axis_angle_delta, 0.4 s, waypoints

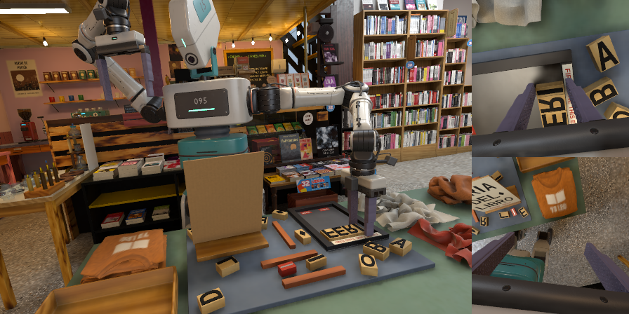R 338 -156 483, 0 0 -100, 0 -100 0, 128. L 290 507 43, 0 0 -100, 92 39 0, 56. Base. Camera 1018 297 423, -96 -20 -20, -19 98 -8

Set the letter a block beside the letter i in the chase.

right position: 0.0 0.0 0.0
left position: 1.0 1.1 4.3; rotation: 0.00 -0.01 -1.00 11.3; gripper: 5.9
base: 0.0 0.0 0.0
